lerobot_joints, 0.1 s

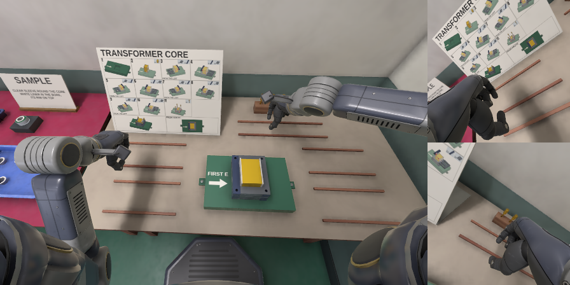R joints 54 100 -106 106 63 -48 70, 523 -198 119, -1 11 -99, 100 -3 -1, 18, tips 15 24 124, 15 69 125, 7 44 74, -10 40 66, -22 39 59. L joints 69 19 -52 133 23 -105 1, 382 269 114, 0 1 -100, -100 0 0, 16, tips 17 -25 106, 17 -69 107, 6 -43 74, -10 -40 66, -21 -39 60. Torso joints 521. Base. Head 0 55. Camera 105 0 591, 57 0 -82, 0 -100 0
{"right_j1.pos": 54.1, "right_j2.pos": 100.1, "right_j3.pos": -105.9, "right_j4.pos": 105.6, "right_j5.pos": 62.5, "right_j6.pos": -48.2, "right_j7.pos": 70.5, "right_grip.pos": 19, "right_thumb_x.pos": 15.0, "right_thumb_y.pos": 23.5, "right_thumb_z.pos": 124.4, "right_index_x.pos": 15.4, "right_index_y.pos": 68.8, "right_index_z.pos": 125.4, "right_middle_x.pos": 6.6, "right_middle_y.pos": 43.8, "right_middle_z.pos": 74.4, "right_ring_x.pos": -9.9, "right_ring_y.pos": 40.4, "right_ring_z.pos": 65.9, "right_little_x.pos": -21.5, "right_little_y.pos": 38.8, "right_little_z.pos": 59.4, "left_j1.pos": 69.3, "left_j2.pos": 18.6, "left_j3.pos": -52.4, "left_j4.pos": 132.9, "left_j5.pos": 23.1, "left_j6.pos": -104.5, "left_j7.pos": 0.6, "left_grip.pos": 16, "left_thumb_x.pos": 17.1, "left_thumb_y.pos": -25.3, "left_thumb_z.pos": 106.5, "left_index_x.pos": 17.0, "left_index_y.pos": -69.1, "left_index_z.pos": 107.4, "left_middle_x.pos": 6.3, "left_middle_y.pos": -43.1, "left_middle_z.pos": 74.2, "left_ring_x.pos": -10.1, "left_ring_y.pos": -40.0, "left_ring_z.pos": 66.0, "left_little_x.pos": -21.1, "left_little_y.pos": -39.2, "left_little_z.pos": 59.5, "t1.pos": 521.2, "forward.pos": 0.0, "left.pos": 0.0, "turn_left.pos": 0.0, "pan.pos": -0.1, "tilt.pos": 55.1}

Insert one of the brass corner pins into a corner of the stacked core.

{"right_j1.pos": 48.9, "right_j2.pos": 100.5, "right_j3.pos": -106.1, "right_j4.pos": 96.7, "right_j5.pos": 67.3, "right_j6.pos": -47.9, "right_j7.pos": 65.4, "right_grip.pos": 5, "right_thumb_x.pos": 15.5, "right_thumb_y.pos": 30.6, "right_thumb_z.pos": 122.8, "right_index_x.pos": 15.9, "right_index_y.pos": 61.3, "right_index_z.pos": 123.5, "right_middle_x.pos": 6.6, "right_middle_y.pos": 43.8, "right_middle_z.pos": 73.7, "right_ring_x.pos": -9.9, "right_ring_y.pos": 40.2, "right_ring_z.pos": 65.4, "right_little_x.pos": -21.4, "right_little_y.pos": 39.3, "right_little_z.pos": 58.4, "left_j1.pos": 69.1, "left_j2.pos": 18.9, "left_j3.pos": -52.3, "left_j4.pos": 132.9, "left_j5.pos": 23.3, "left_j6.pos": -104.7, "left_j7.pos": 0.8, "left_grip.pos": 17, "left_thumb_x.pos": 17.1, "left_thumb_y.pos": -25.2, "left_thumb_z.pos": 106.5, "left_index_x.pos": 16.9, "left_index_y.pos": -69.0, "left_index_z.pos": 107.3, "left_middle_x.pos": 6.3, "left_middle_y.pos": -43.1, "left_middle_z.pos": 74.3, "left_ring_x.pos": -10.2, "left_ring_y.pos": -40.2, "left_ring_z.pos": 65.6, "left_little_x.pos": -20.7, "left_little_y.pos": -39.2, "left_little_z.pos": 59.6, "t1.pos": 520.4, "forward.pos": -0.1, "left.pos": -0.2, "turn_left.pos": 0.0, "pan.pos": -0.1, "tilt.pos": 55.1}
